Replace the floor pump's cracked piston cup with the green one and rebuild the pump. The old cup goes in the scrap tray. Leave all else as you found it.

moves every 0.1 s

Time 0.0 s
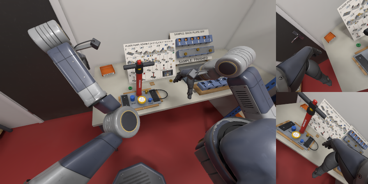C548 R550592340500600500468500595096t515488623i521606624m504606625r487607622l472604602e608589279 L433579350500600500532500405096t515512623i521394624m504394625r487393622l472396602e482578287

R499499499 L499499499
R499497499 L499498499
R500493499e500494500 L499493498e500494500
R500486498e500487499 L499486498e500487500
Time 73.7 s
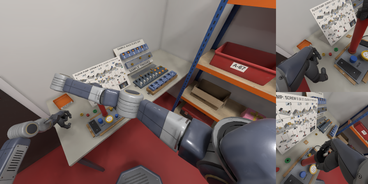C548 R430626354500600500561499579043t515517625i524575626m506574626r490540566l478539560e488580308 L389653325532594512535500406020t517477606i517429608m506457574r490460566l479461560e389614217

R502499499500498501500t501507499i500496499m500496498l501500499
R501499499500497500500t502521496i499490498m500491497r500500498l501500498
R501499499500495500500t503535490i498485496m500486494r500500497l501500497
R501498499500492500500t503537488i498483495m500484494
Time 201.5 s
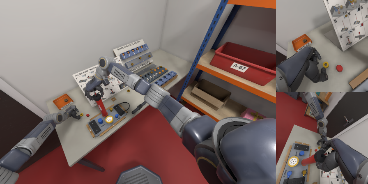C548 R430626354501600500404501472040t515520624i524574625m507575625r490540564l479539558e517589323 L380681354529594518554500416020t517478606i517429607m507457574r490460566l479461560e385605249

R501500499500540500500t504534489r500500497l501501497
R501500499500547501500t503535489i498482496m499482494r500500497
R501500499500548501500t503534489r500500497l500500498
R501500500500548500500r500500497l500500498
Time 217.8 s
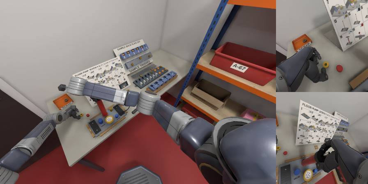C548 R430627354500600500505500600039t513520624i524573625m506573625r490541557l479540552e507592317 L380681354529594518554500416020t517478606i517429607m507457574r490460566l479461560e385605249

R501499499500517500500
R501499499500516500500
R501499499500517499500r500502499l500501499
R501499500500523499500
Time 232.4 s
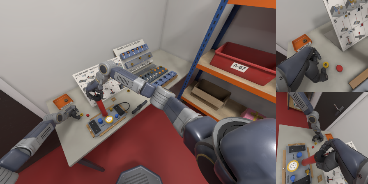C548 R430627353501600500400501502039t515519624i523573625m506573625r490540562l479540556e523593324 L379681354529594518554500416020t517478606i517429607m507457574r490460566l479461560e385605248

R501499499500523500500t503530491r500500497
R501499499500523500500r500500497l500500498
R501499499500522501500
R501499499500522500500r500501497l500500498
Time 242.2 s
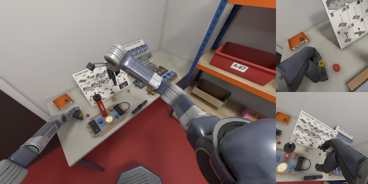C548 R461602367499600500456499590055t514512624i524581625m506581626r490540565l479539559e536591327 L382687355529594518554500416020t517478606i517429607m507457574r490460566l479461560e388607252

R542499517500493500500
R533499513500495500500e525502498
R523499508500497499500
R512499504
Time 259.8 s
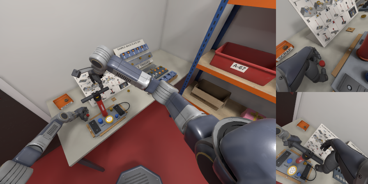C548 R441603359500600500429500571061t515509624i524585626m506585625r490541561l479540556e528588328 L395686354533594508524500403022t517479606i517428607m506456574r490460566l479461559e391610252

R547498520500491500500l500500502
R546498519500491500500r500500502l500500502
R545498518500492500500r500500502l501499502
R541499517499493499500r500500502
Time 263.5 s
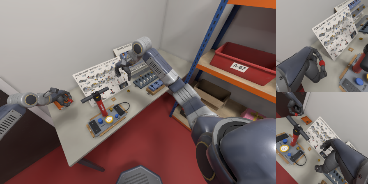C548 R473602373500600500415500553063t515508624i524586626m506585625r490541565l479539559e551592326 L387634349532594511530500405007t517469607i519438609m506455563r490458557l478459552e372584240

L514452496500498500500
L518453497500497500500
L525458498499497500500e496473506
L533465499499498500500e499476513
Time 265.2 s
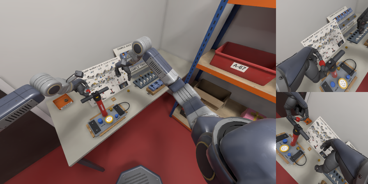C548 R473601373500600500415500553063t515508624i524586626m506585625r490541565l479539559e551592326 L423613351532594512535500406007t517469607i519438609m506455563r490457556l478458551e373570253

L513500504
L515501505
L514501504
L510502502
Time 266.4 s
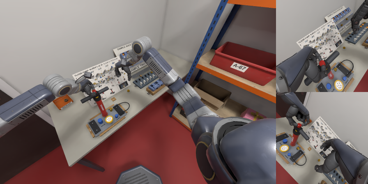C548 R473602373500600500415500553063t515508624i524586626m506585625r490541565l479539559e551592326 L430617354532594512535500406008t519470607i518439608m506455563r490457556l478458551e375571259

L500510498e500504499
L500509497
L500509497
Lt500482491i504518489
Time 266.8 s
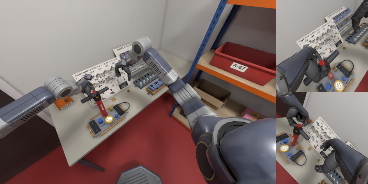C548 R473602373500600500415500553063t515508624i524586626m506585625r490541565l479539559e551592327 L429618354532594513535501406008t520470607i518438607m506455563r490457556l478458551e375572259

L500506498499500500500
L500503499
L501500499
L501498500
hold
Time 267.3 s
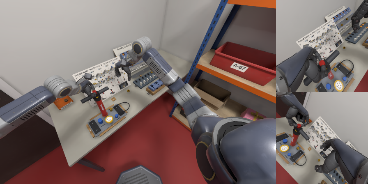C548 R473602373500600500415500553063t515508624i524586626m506585625r490541565l479539559e551592326 L430618354532594512535500406008t519470607i518439608m506455563r490457556l478458551e375572259

hold
hold
Lt500491496i502510495
Lt501500500i500501500
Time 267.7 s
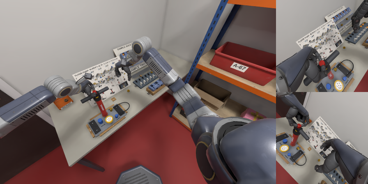C548 R473602373500600500415500553063t515508624i524586626m506585625r490541565l479539559e551592326 L430618354532594512535500406008t519470607i518439608m506455563r490457556l478458551e375572259

L501498499t500502500i500499500
Lt500503501i500497500
Lt500504499i500496499
Lt499507500i499491499m500501503r500501502l500501501
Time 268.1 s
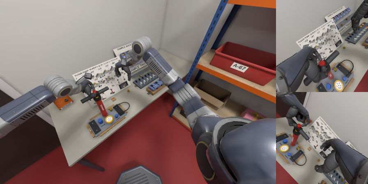C548 R473602373500600500415500553063t515508624i524586626m506585625r490541565l479539559e551592326 L430617354532594512535500406012t519473607i518436608m506455563r490457556l478458551e375572259

Lt497512501i498485501m500501506r500503503l501503503
Lt496516510i498484509m500500507r500502506l500502504
Lt496513509m500500506r500501504l501502506
Li499493508m500500506r500500503
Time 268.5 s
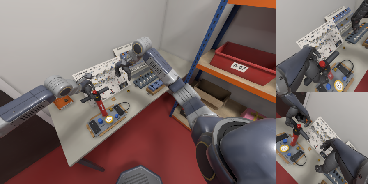C548 R473602373500600500415500553063t515508624i524586626m506585625r490541565l479539559e551592326 L430617354532594512535500406037t516489615i515418615m506456570r490460561l478460555e375572259

Lt499503502r500500502l501500504
Lt500501501r500500502l500500502
Li500499500r500500502l500500502
L500499499r500500502
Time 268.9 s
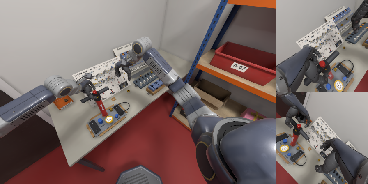C548 R473602373500600500415500553063t515508624i524586626m506585625r490541565l479539559e551592326 L430617354532594512535500406041t515492617i515415618m506456574r490460564l479461559e375572259

L500498499r500500502
Lr500500502
L498495497
L493490496
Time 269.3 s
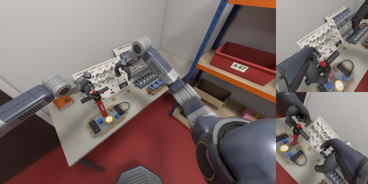C548 R473602373500600500415500553063t515508624i524586626m506585625r490541565l479539559e551592326 L429616353532594512535500406041t515492617i515414618m506456574r490460566l479461560e375572258

L483485493
L472484488e491492481
L463484484e488491472
L457485483
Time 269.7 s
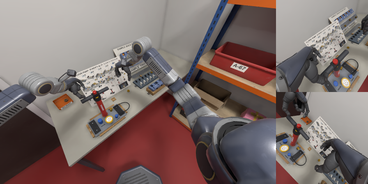C548 R473602373500600500415500553063t515508624i524586626m506585625r490541565l479539559e551592326 L415609348532594512535500406041t515492617i515414618m506456574r490460566l479461560e371568249

L457488483
L461490484
L469493487e496500480
L478495491e498497489
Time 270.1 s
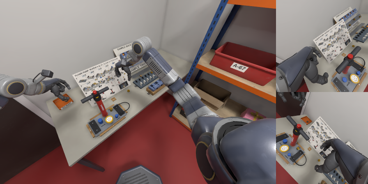C548 R473602373500600500415500553063t515508624i524586626m506585625r490541565l479539559e551592326 L400605342532594512535500406041t515492617i515414618m506456574r490460566l479461560e368569237

L487497494
L495498497
hold
hold
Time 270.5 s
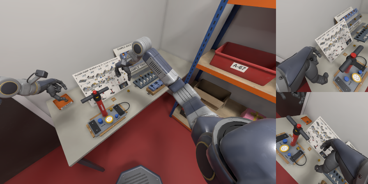C548 R473602373500600500415500553063t515508624i524586626m506585625r490541565l479539559e551592326 L397605342532594512535500406041t515492617i515414618m506456574r490460566l479461560e368568235

R501499499
hold
hold
hold
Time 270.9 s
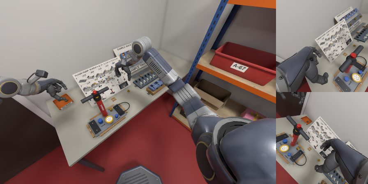C548 R473602373500600500415500553063t515508624i524586626m506585625r490541565l479539559e551592326 L397605342532594512535500406041t515492617i515414618m506456574r490460566l479461560e368568235

hold
hold
hold
hold
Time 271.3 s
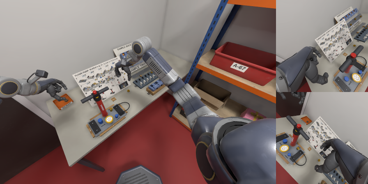C548 R473602373500600500415500553063t515508624i524586626m506585625r490541565l479539559e551592326 L397605342532594512535500406041t515492617i515414618m506456574r490460566l479461560e368568235

done
